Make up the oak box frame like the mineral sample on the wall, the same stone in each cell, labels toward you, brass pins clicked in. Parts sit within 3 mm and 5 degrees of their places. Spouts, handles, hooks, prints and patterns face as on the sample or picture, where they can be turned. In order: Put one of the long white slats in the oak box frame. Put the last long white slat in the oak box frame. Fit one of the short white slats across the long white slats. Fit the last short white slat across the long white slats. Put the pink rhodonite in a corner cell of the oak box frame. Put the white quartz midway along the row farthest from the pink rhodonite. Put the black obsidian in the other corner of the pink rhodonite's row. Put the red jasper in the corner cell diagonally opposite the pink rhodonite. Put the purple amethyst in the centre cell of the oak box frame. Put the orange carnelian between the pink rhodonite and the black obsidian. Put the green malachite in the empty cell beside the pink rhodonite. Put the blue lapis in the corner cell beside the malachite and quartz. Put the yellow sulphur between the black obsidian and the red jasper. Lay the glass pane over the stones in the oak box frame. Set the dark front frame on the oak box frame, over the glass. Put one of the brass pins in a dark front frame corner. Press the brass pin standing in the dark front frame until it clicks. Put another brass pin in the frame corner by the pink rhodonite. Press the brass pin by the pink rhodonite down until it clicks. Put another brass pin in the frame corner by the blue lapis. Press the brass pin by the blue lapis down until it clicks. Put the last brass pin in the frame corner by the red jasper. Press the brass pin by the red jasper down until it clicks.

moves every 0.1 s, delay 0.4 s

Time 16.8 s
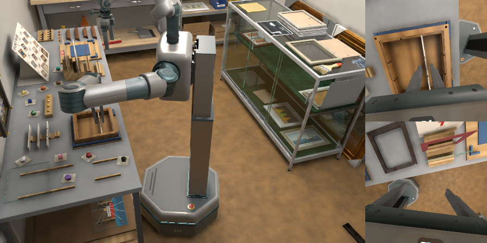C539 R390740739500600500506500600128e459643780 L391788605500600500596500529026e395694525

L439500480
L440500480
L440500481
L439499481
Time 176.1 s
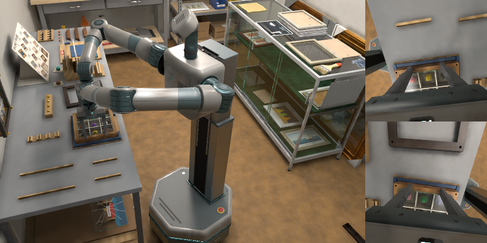C539 R377788631498600502595501530091e387702711 L393788576502600498404501470090e446690519

hold
R502499501 L502499499
R501499501
R501499501 L502499499
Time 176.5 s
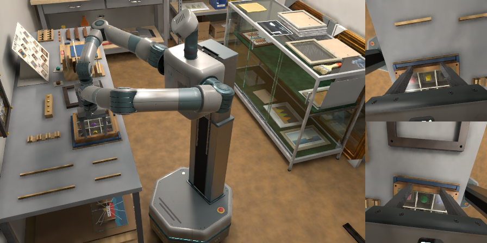C539 R377788631500600501595500530091e388704712 L393789576500600500404500471090e447690517

hold
hold
hold
L501499499
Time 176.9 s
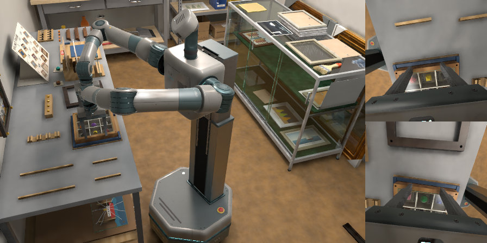C539 R377789631500600500596500530091e389704713 L394789576500600500404500470090e447690517

R502499499
hold
L502499499
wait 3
R501491500 L501485500
R501484500 L504472497500501500500
R501481499 L516464485500503500500e513474484
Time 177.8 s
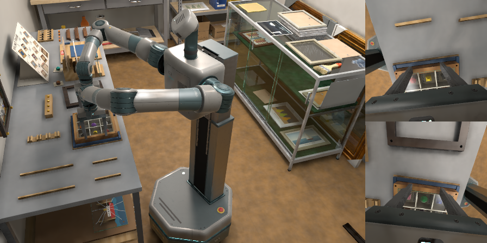C539 R377789631500600500595500530091e388704713 L394789575500600500404500470090e447690516

R502483500 L530467471500505500500
R503488499 L541470460500507500500
R502493499 L545472456500508500500
L546473456500508499500
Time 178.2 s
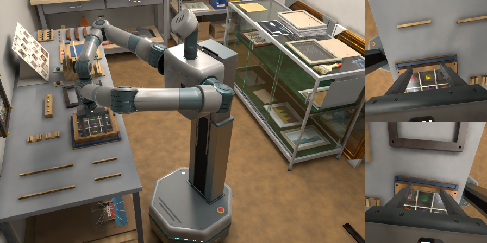C539 R377785631500600500596500530091e389704713 L394783575500600500404500471090e448688516

L546473456500508499500e540479455
L546474456500508499500
L547473455500508499500
L547473455500509499500
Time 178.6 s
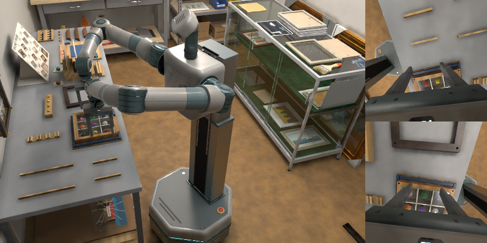C539 R377782630500600500596500530091e389703714 L408772561499600500402499479090e458677502

L547473455500509499500
L547474455499508499500e554488463
L547474455499508499500e557489466
L546473456499508499500e559492468
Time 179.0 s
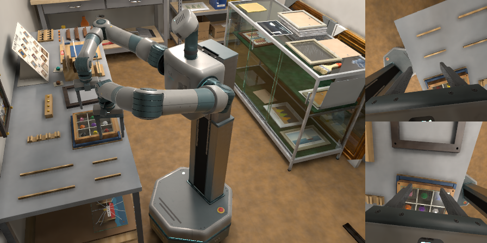C539 R377782631500600500596500530091e389703714 L423763546499600500401499489090e474670485

L546473456500508499500e562496470
L546473455500508499500
L547474454500508499500
L547474455500508499500
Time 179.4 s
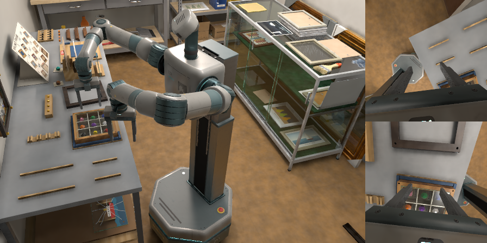C539 R377782630500600500596500530091e389703714 L440754530499600500400499499090e494665471

L546473455499508499500
L546473456499509499500
L544474457499508499500e563510489
L538479464500507499500e552510493
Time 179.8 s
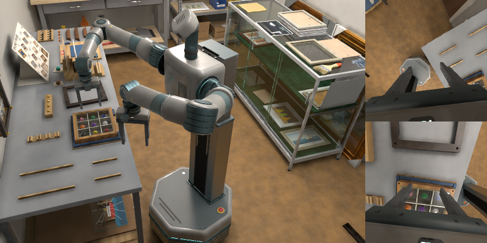C539 R377782631500600500596500530091e389703714 L455744514499600500400499509090e517664460

L529484472500505499500e539508496
L517491484
hold
hold
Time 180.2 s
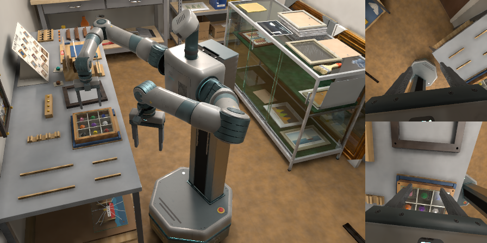C539 R377782631500600500596500530091e389703714 L471735499499600500402499520090e541668455

L501499500499500500500
hold
B500500499
B500497491
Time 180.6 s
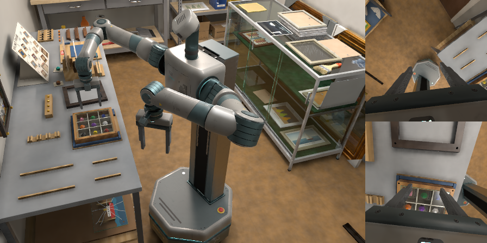C539 R377782630500600500596500530091e389703714 L477732493500600500403500523090e552670454

B499492475
B497487458
B496482446
B496479438
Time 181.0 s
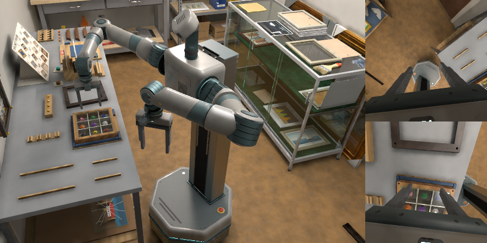C539 R377782631500600500596500529091e389703714 L476732493500600500403500523090e552670454

B496478434
B496480435
B496482443
B497486455
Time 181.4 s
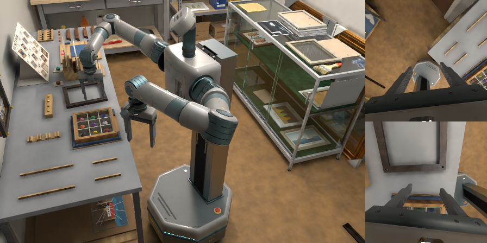C539 R378782656500600500599500516091e400703733 L458732506500600500407500536090e532670456

B498491470
hold
hold
hold
